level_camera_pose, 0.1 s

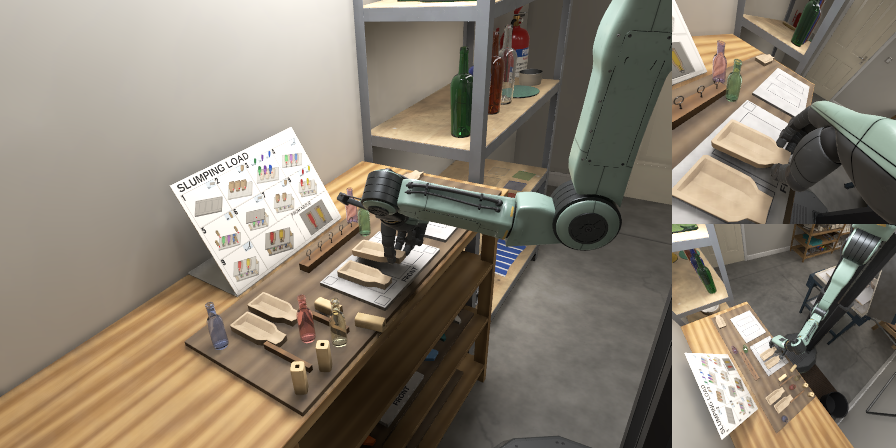R 82 625 922, -11 99 9, 61 0 80, 27, tips 19 34 148, 30 80 150, 8 80 149, -14 52 67. Base. Camera 697, -5 50 86, 100 10 0
R520656481489599509561500580027t500500500i500500500m500500500r500500500 B500500500

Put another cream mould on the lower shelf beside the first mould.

R520657480489599509561500580012t504534487i499484495m499484494
